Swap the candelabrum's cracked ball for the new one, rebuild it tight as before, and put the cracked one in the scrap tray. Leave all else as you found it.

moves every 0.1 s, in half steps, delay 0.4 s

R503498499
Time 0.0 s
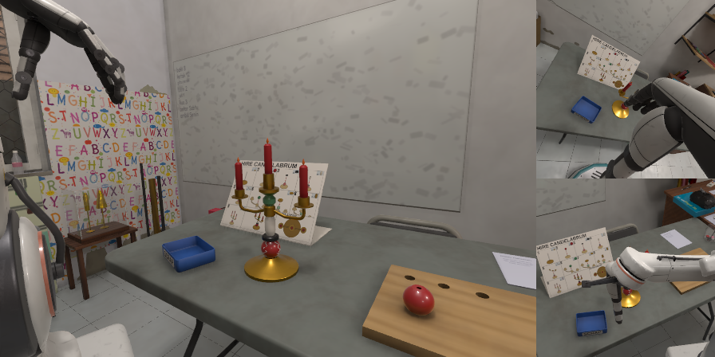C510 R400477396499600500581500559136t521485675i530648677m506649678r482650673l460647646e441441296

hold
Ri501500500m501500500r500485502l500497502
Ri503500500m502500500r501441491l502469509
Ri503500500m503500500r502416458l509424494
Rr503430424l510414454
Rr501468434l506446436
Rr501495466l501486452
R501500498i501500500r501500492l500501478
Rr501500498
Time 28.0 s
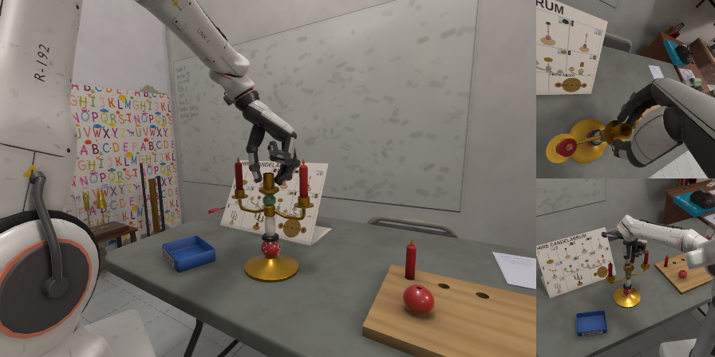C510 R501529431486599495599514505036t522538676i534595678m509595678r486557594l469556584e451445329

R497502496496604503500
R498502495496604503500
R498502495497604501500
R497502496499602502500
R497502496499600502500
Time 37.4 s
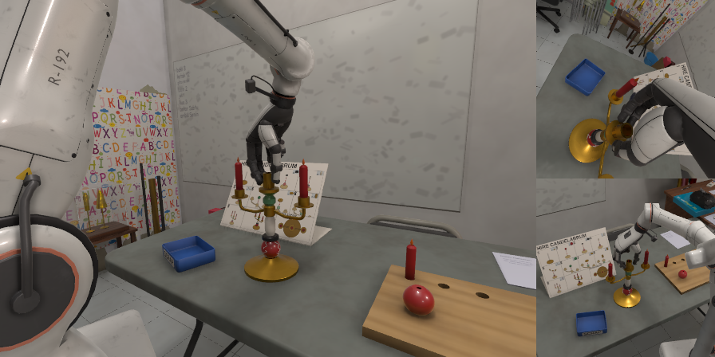C510 R501529431510599489457515589037t521537677i534595678m509595678r486556591l470556583e458445326

R501496498504558497500
R501496498502558496500
R502498496499560497500
R504498497499558497500
R504498497500558496500
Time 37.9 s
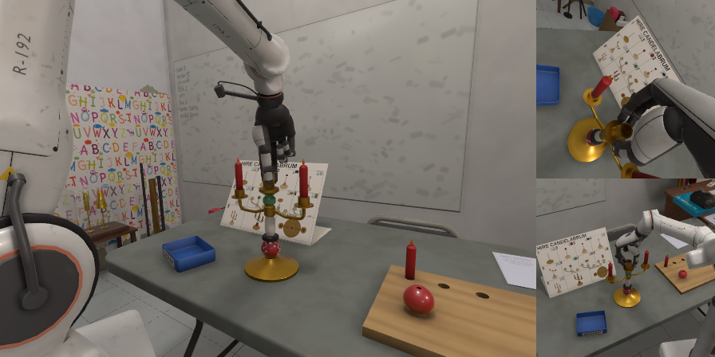C510 R501529431502599485516514598037t521537677i534595678m509595678r486557593l470556585e452442318

R502496496500564496500
R502496496499566497500
R504498497499574497500
R504498497499586497500
R503498495496592498500
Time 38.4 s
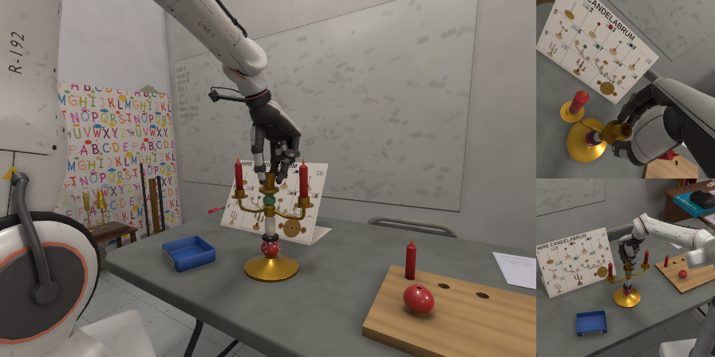C510 R501529431494599487568514572037t521537677i534595678m509595678r486557593l470556585e449442318

R501500494496598498500
R500500496496600498500
R501500494496604500500
R499500493497604501500
R499502493497606501500
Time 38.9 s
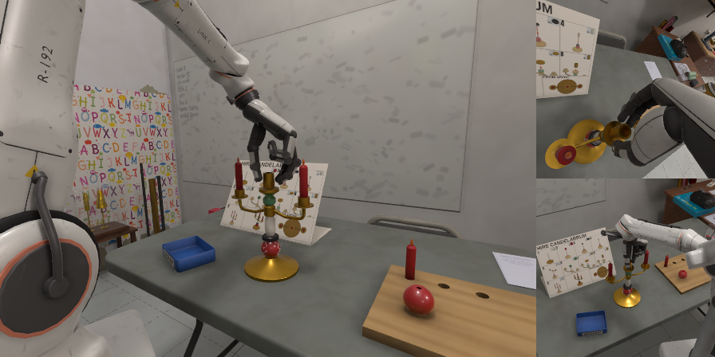C510 R501529431485599498598514490037t521537677i534595678m509595678r486557593l470556585e451445330

R497502494496604503500
R496502495496602503500
R496502495499602502500
R496502495499604502500
R496502495498600504500
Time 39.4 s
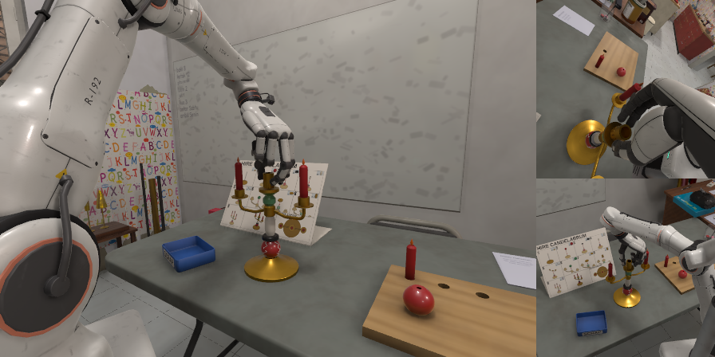C510 R501528430489599510553515416037t521537677i534595678m509595678r486557593l470556585e458455350

R495502497500590504500
R495500497501582503500
R496498495501580503500
R497498496501574503500
R497496496502568501500
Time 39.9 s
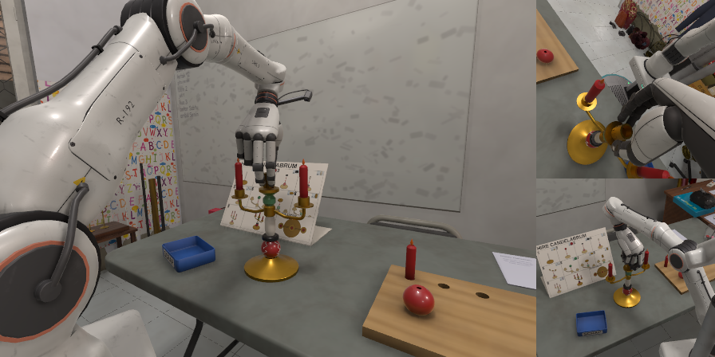C510 R501529430502599515457514411037t521537677i534595678m509595678r486557593l470556585e467464358

R496496498502560501500
R496496498504540502500
R499496497504516502500
hold
hold
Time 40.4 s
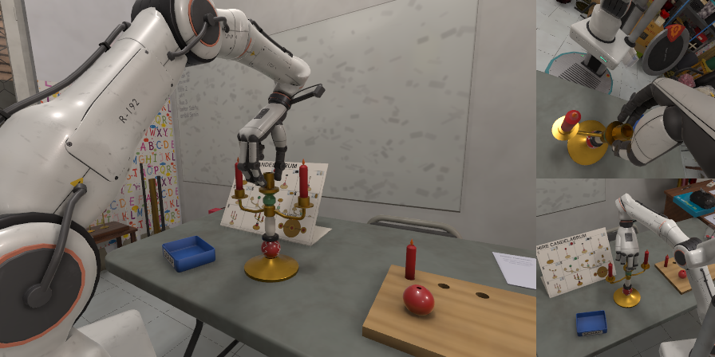C510 R500529430510599510412514454037t521537677i534595678m509595678r486557593l470556585e471462354

Rt501503500i500499500m500499500
R501498498502496501500t501507500i500495500m500494500
R501498498502492501500
R499498497500492500500t500506500i500495500m500494500
Rt500501499i500495500m500494499
R499500497500498500500i500495500m500494500
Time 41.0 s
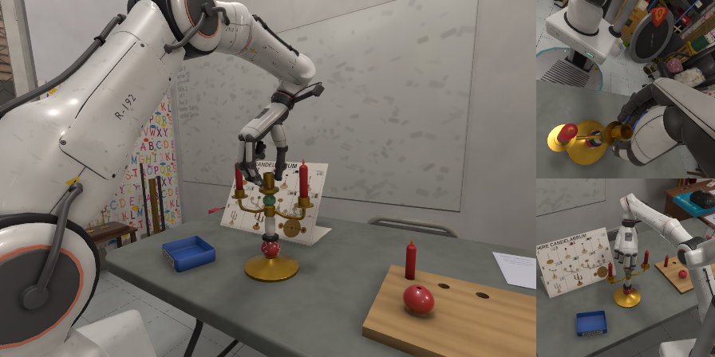C510 R500529430510599511411514457035t521539677i534594678m509595678r486557593l470556585e471461352

R499498497500496500500i500495500m500499500
Rt500505499i500499499m500499499
R502498496501498498500t500511498i499498499m500497498r500500498l500500497
R502500496501496498500t501514497i499496498m500495497r500500496l501500496
R499498497500494500500t501510498m500495498r500500496
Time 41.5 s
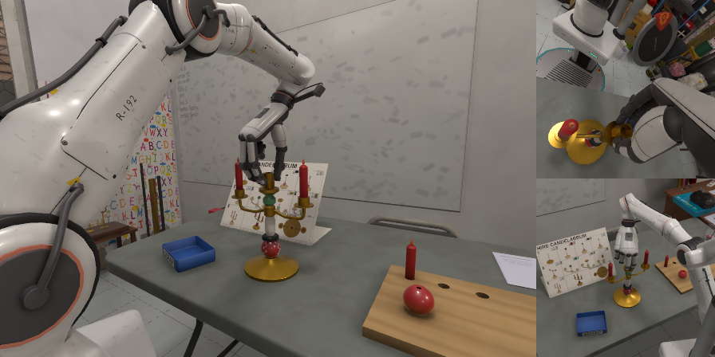C510 R500529430509599512413513452024t522541677i534587679m509586679r486557593l470556585e471461353

R499498497500484500500r500500496l501501496
R500498496500470500500t501510498r500500496l501501496
R501498494500450500500t500511497r500501496
R503498495500434500500t500513497i499494499m500495498r500501496l500501497
R502498496498424499500m500494498r500501496l500500497
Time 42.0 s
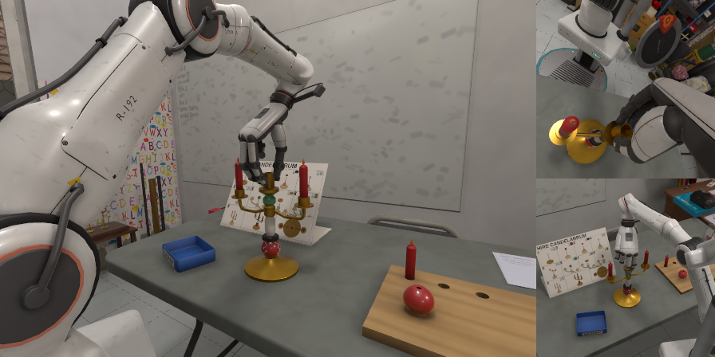C510 R501529430509599512416514448022t522543677i534587678m509587678r486557590l470556581e471462354

R504498497498422499500i499494498r499501496l500501497
R504500497499416497500r499501497l500501497
R504498497499408497500r499501497
R504498497499402497500r500502498l500501498
R503498499499398497500
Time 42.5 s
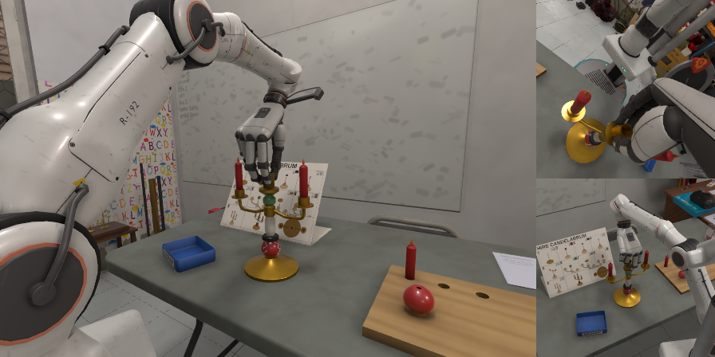C510 R501529430499599516464515408022t522544677i534587678m509587678r486558583l470557575e468464358

R503496499499396497500
R503496499499396497500t500514496i499495499r499502499
R503498499501398498500
R502498501501398498500
R502496501503396499500
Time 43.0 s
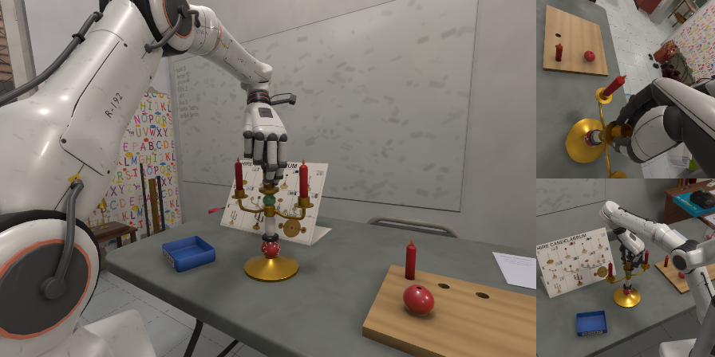C510 R501529430487599510545515412022t522543677i534586678m509586678r486560580l469559572e458456351

R500496500503398499500
R498498499505398498500
R498498499504402500500
R499498497504408500500
R499498497506420501500
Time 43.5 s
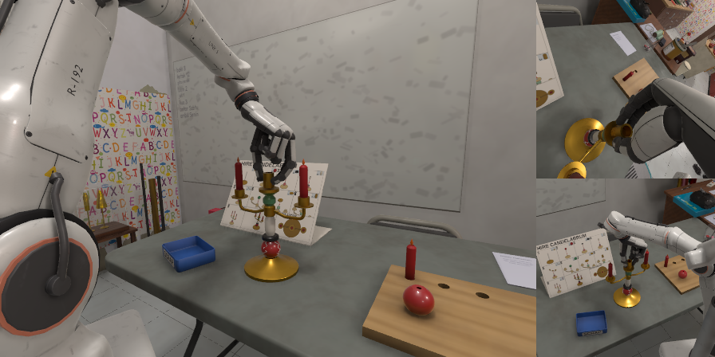C510 R501529431484599494598515490022t523543677i534586678m509585678r485561579l469559572e452446332

R499498497505428503500
R499498497504434502500
R499498497504438502500
R499498497503440504500t497513497
R499498497503442504500
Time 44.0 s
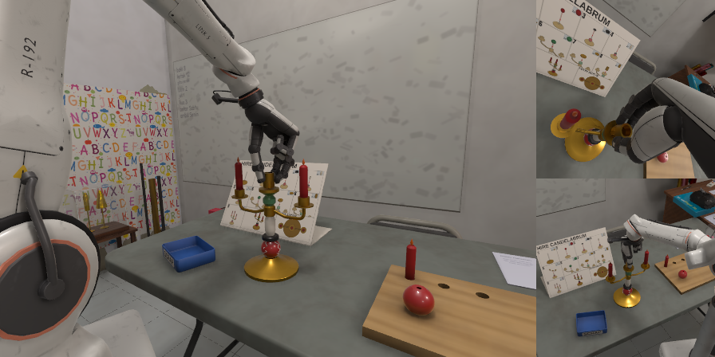C510 R501529431495599485566515574021t523543677i534587678m509586678r485561579l469559572e450442318

R499498497503442504500
R498498495503442504500
R500500496503440504500
R500500496500438504500
R500498496500436504500
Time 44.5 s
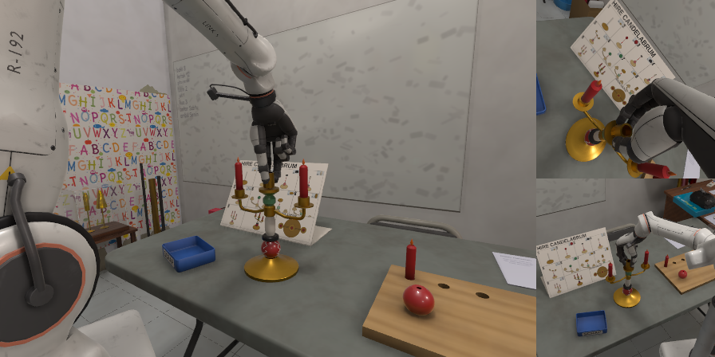C510 R501528431505599485513514598022t522544677i534587678m509586678r485561579l469559572e451442318

R497498496500432504500
R498498495500426504500
R498498495498424504500
R500500496498420504500
R500498496496414503500
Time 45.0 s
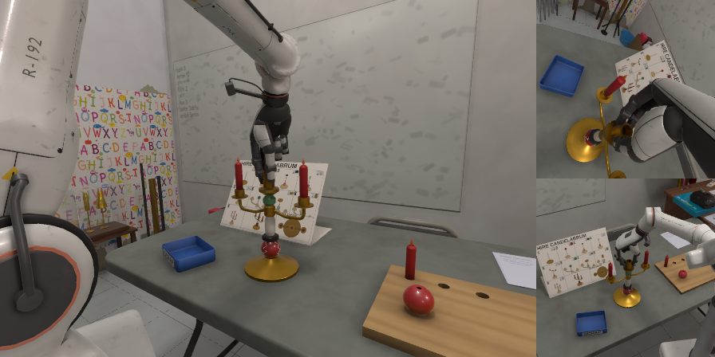C510 R501528431512599490459514590022t522544677i534587678m509587678r485561579l469559572e457444324

R501498494496412503500
R500498496495424504500
R500498496495438504500
R499498497496464503500
hold
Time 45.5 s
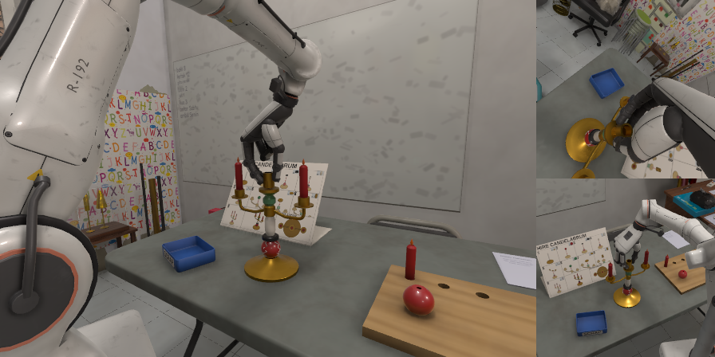C510 R501528431516599504405515528022t522544677i534587678m509587678r485561579l469559572e467451338

hold
hold
hold
hold
R497498496
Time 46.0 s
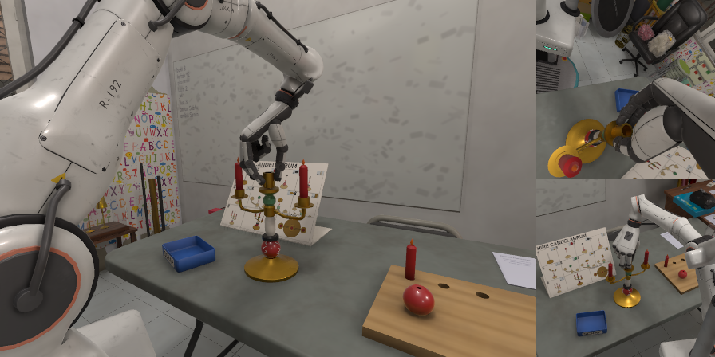C510 R501528431513599507401514497022t521544677i534587678m509587678r485561579l469559572e470456345

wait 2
R497498496500504500500t500507498i499497499m500497498
R497498496500508500500t500501500i500499500m500499500
Rt500499500i500501500m500501500
R499498497501506498500i500502500m500502500
R498498499501522498500t500499500i500503500m500503500
R498498499500542500500t500498500i500504500m500503500
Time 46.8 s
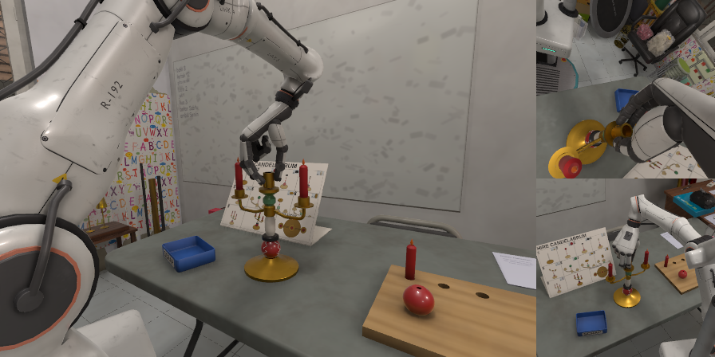C510 R500528430513599506401513500022t521543677i534586678m509586678r485561579l469559572e470455345

R501498498500562500500t501495499i500507500m500507500r500499502l500499502
R500496500501582498500r500497509l501497508
R500496500503586499500t501498499r500498506l500499506
R500496500505586498500t500501500r501496506l501499503
R503496499504582497500r501497505l501498504
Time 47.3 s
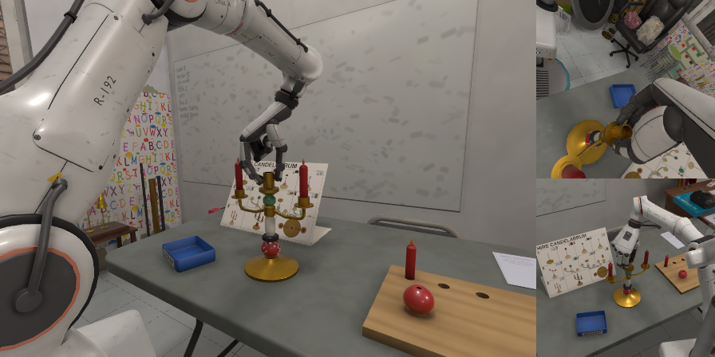C510 R500529431515599501404514524030t521539677i534590678m509590678r485561579l469559572e468452339

R503494499504576497500
R503496499505572496500l501499505
R501496498505568496500r499501502
R501496498504566497500
R503496499502562496500r500501502
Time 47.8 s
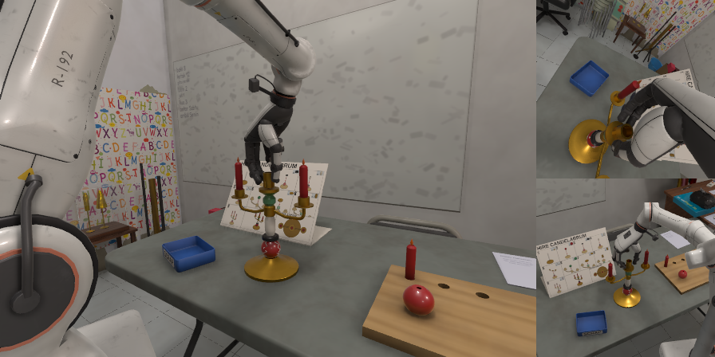C510 R500529431511599489450515585037t522537677i534595678m509595678r487556590l470555581e458445326

R503496499502560496500
R503496499502558496500r500501501
R504498497502558496500
R504498497500560496500
R504496497499560497500
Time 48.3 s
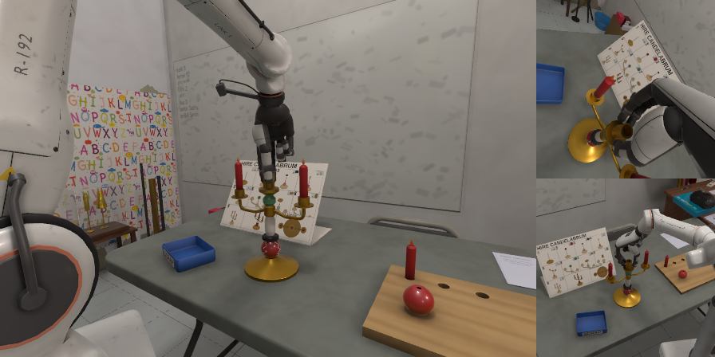C510 R501528431502599485517515598036t521538677i534595678m509595678r486557593l470555584e452442318

R504496497499566497500
R504498497499568497500
R502498496499578497500
R502498496499586497500
R504498497497596496500
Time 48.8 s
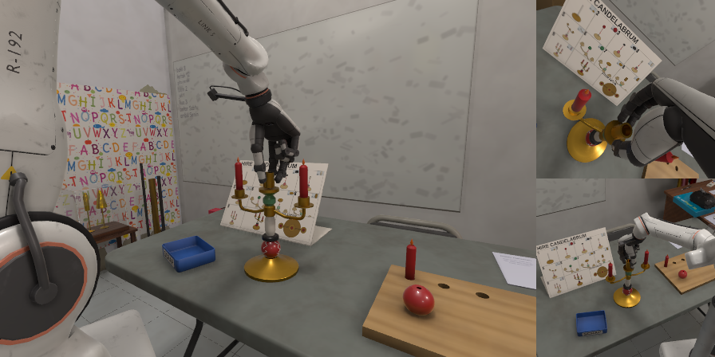C510 R501528431493599486568514572036t521538677i534595678m509595678r486557593l470555584e449442318

R505498496496600498500
R503498495496604498500
R501500494496604498500
R498502495497600501500
R498502495497602501500
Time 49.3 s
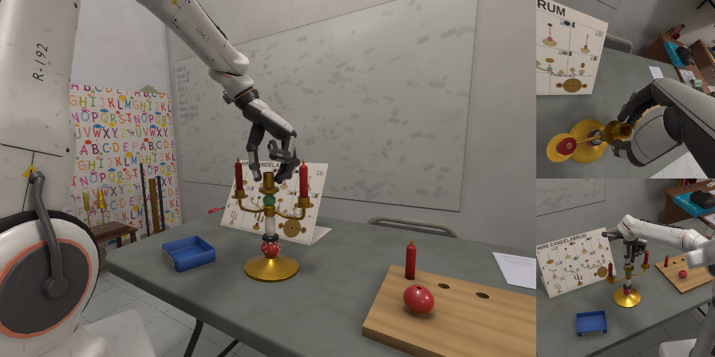C510 R501528431486599495599514506036t521538677i534595678m509595678r486557593l470555584e451445330

R497500494496604503500
R497502494498602504500
R498502495499604502500
R497502496499604502500
R495500497501596503500
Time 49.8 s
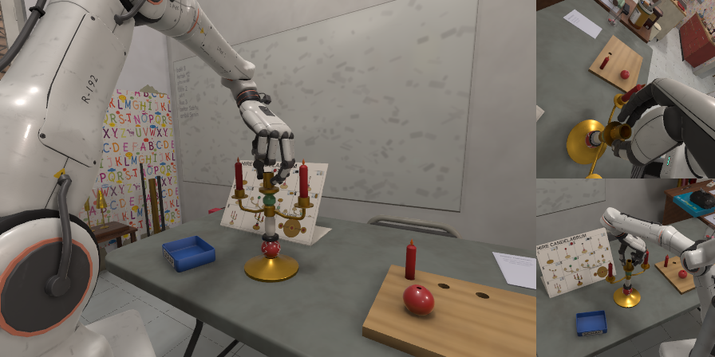C510 R501528430488599509559514421036t521538677i534595678m509595678r486557594l470555584e458455350

R496500495501590503500
R496498495501580503500
R497498496501576503500
R497498496501576503500
R499498497501568503500
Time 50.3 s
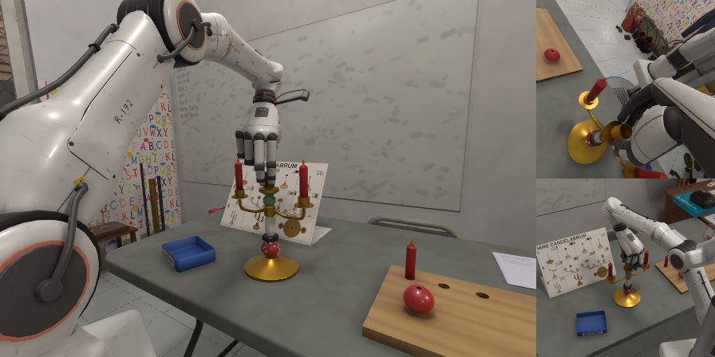C510 R501528430502599515462515409036t521538677i534595678m509595678r486557594l470555584e467463358

R498496499502558501500
R498496499504536502500
R499496497504516502500
hold
hold
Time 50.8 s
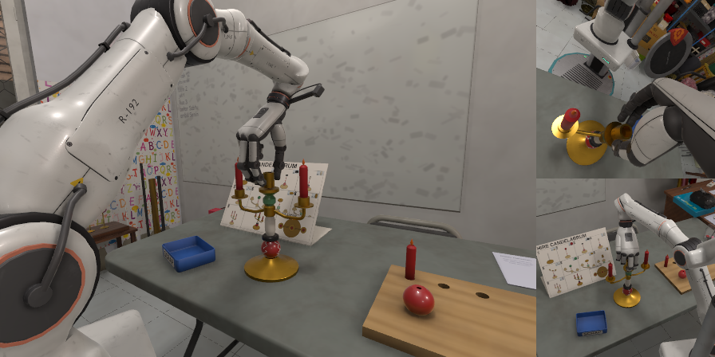C510 R500529430509599511416514447036t521538677i534595678m509595678r486557594l470555584e471462354

hold
hold
hold
R502496496
hold
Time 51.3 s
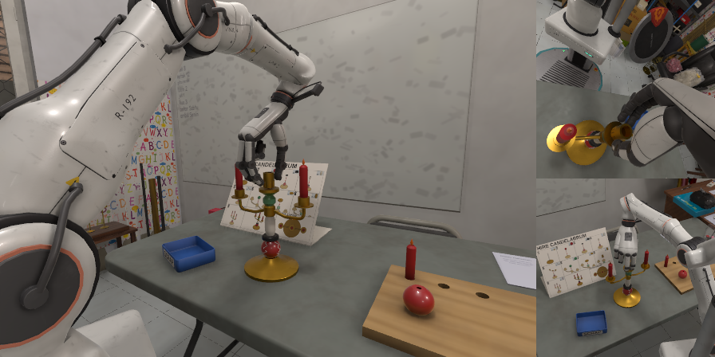C510 R500528430510599511410513458036t521538677i534595678m509595678r486557594l470555584e471461352

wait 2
R499502497501496498500t500504500i500496500m500496500
R499502497501492498500t500505500i500495500m500495500
R498500499500492500500t500505500i500495500m500495500
R499500497500494500500t500505500i500495500m500495500
R499500497t500499500i500495500m500495500
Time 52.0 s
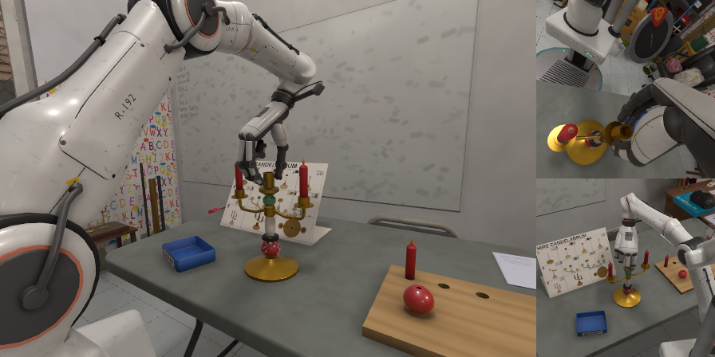C510 R501528430510599511411514457036t521538677i534595678m509595678r486557594l470555584e471461352

R499498497500498500500i500495500m500495500
R499498497500496500500t500502500i500499500m500499500
Rt500508499i499498499m500498499r500500499
R501498498500498500500t501513497i499496498m500496498r500500496l501501497
R499498497500494500500t501514496i499493498m500494497l501501496
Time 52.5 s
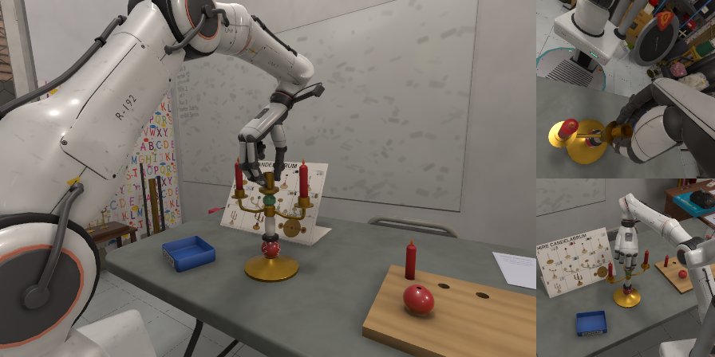C510 R500529430510599512413514452025t522540677i534587678m509587678r486557594l470555584e471461353

R500498496500484500500r500500496
R500498496500470500500t500513497i499492498m500494498r500500496l501501496
R502498496500450500500r500500496
R502498496500434500500i499493498r500501496l500501497
R502498496498424499500r500501496l500501497
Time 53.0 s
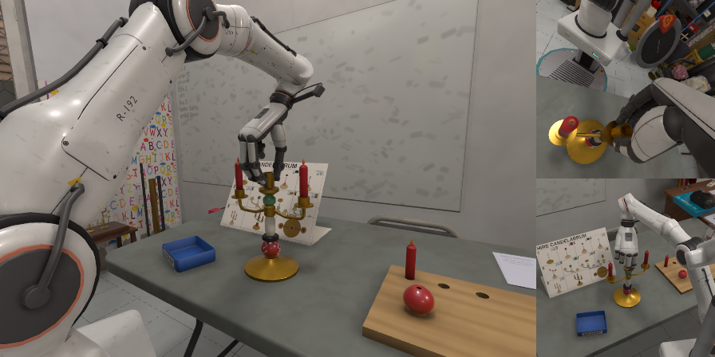C510 R500529431509599512416514448022t522543677i534587678m509586678r486557590l470556581e471462354

R504498497499420497500
R504498497499412497500r499501496l500501497
R504498497499406497500
R505498498499398497500
R504496500499394497500r500502498l500501498
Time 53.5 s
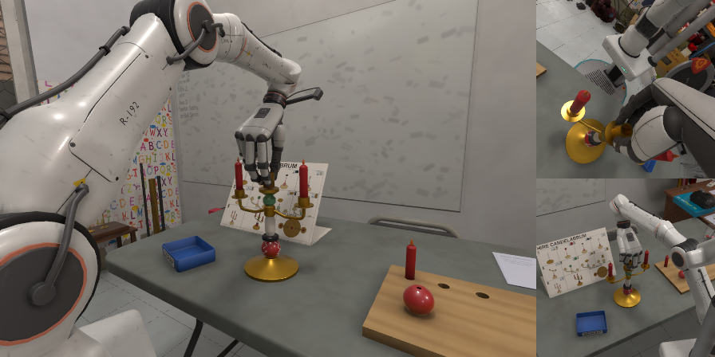C510 R501529430499599516465515407021t522544677i534587678m509586678r486558583l470558576e467463358

R504496500499396497500
R504496502499396497500
R502496501501398498500
R502496501502400496500
R501496503504398497500t501514496r499501499
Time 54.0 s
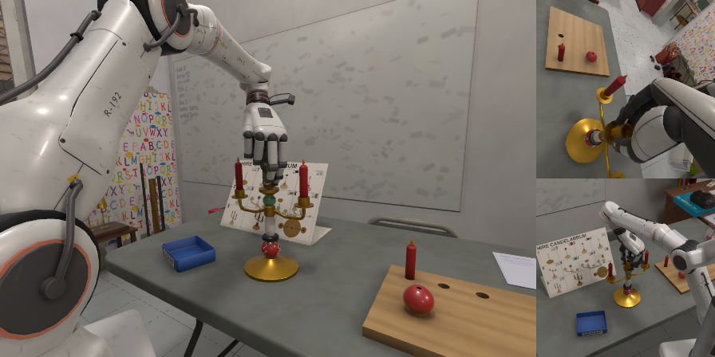C510 R501529430486599508556515418022t521543677i534586678m509586678r486560580l469559572e458455350

R499496502503396499500
R497496501503398499500
R497498501504404500500
R498496499504406500500
R496496498504420500500
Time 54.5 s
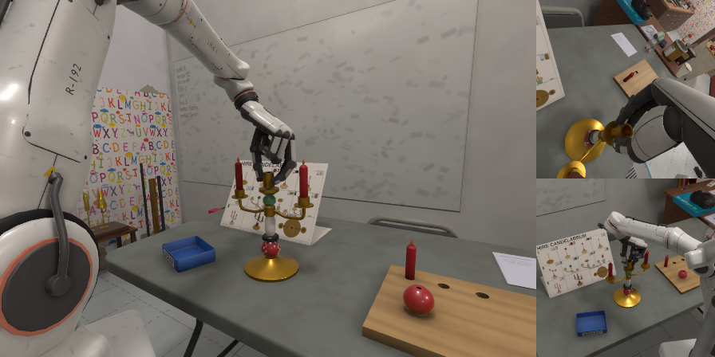C510 R501529431486599492599515502022t522543677i534586678m509586678r486560579l469559572e451446331

R496498498505430503500
R496498498505434503500
R496498498504438502500
R497498496503444504500
R497498496503442504500
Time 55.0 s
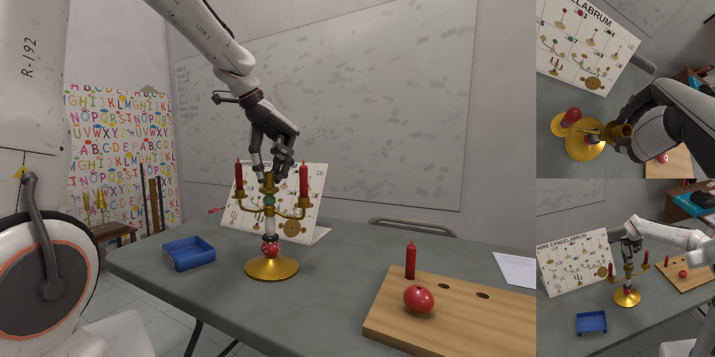C510 R501529431495599484570514570021t522543677i534586678m509586678r485561579l469559572e450442318

R497498496503442504500
R497498496501442503500
R497498496501442503500
R497498496500440504500
R497498496500434504500
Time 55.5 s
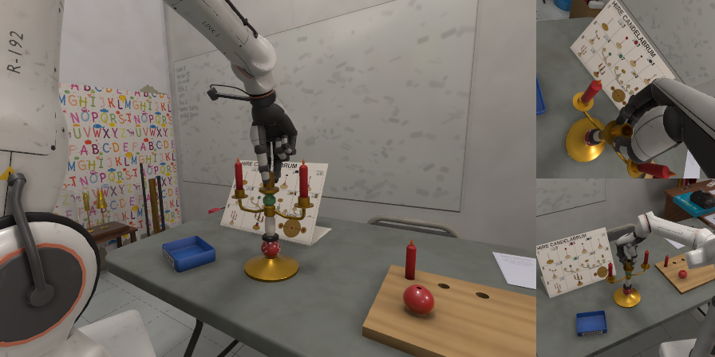C510 R501529431505599485518514597021t522543677i534586678m509586678r485561579l469559572e451442317

R496498495500432504500
R497498494498426504500
R497498494498422504500
R498498495498420504500
R499498493496416503500
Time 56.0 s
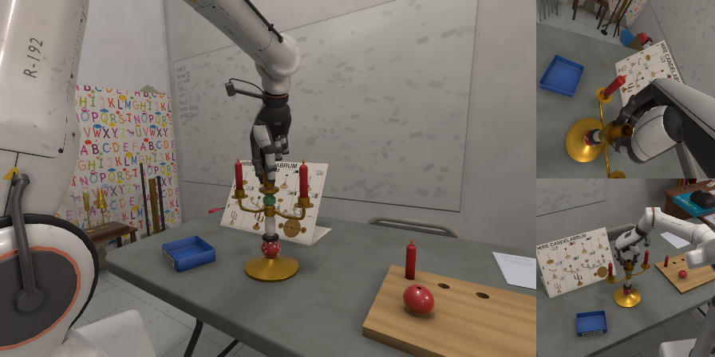C510 R501528431513599490460514590021t522543677i534586678m509586678r485561579l469559572e457444324

R499498493496414503500
R498498495496424503500
R500498496495438502500
R500498496495462502500
R499498497
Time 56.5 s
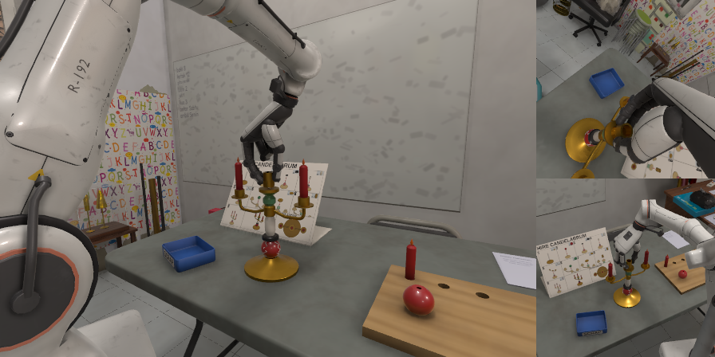C510 R500528431516599502408515536022t522543677i534586678m509586678r485561579l469559572e467451338

hold
hold
R497498496498506499500t501508498i499496499m500497499
R497498496500508500500t500501500i500499500m500499500
R499498497500506500500t500499500i500501500m500501500
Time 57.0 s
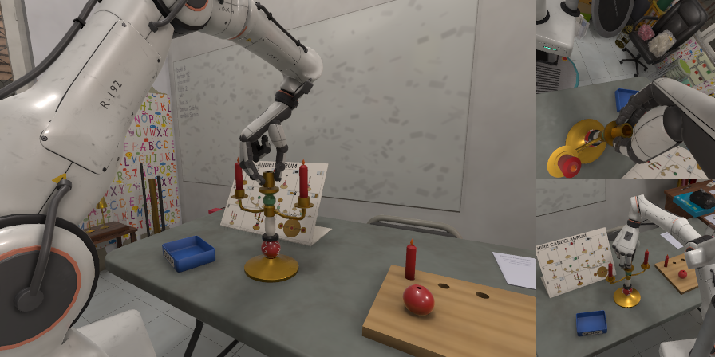C510 R500528431514599507401514497021t522543677i534586678m509586678r485561579l469559572e470456345

R500498496501508498500t500499500i500502500m500502500
R499498497500522500500t501499500i500503500m500503500
R501496498502540501500t501498500i500503500m500503500
R501498498502562501500t501495499i500507500m500507500r500498503l500499502
R500496500502578501500t500496500r500497508l501497508
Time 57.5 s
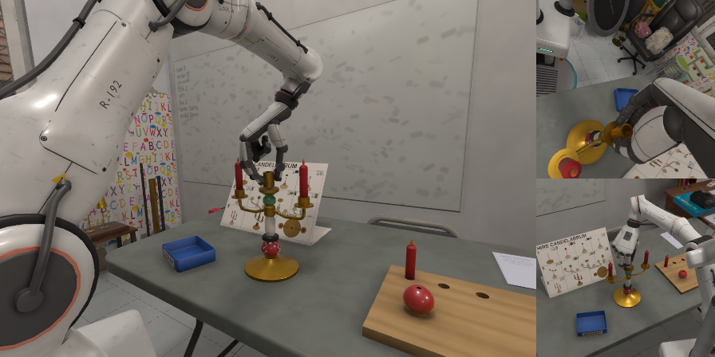C510 R500529431514599505401514502025t521541677i534587678m509587678r485561579l469559572e470455344

R500496500504586502500t500499500r500498506l501498505
R500496500505588503500r500499504l502497505
R501496498506586501500r500499507l501498504
R501496498505582498500l501498504
R501496498505574498500r500500506
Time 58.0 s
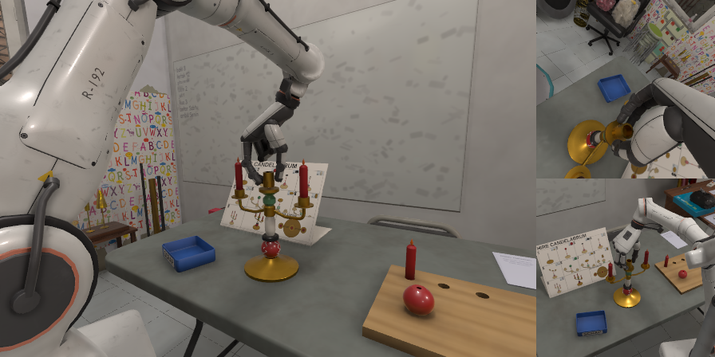C510 R500529431513599496416513552037t522536677i534594678m509594678r486558585l469557577e465449334

R501496498505568498500l501500502
R502496496505564498500
R501496498505560498500l500501502
R501496498504558497500
R501496498504554497500
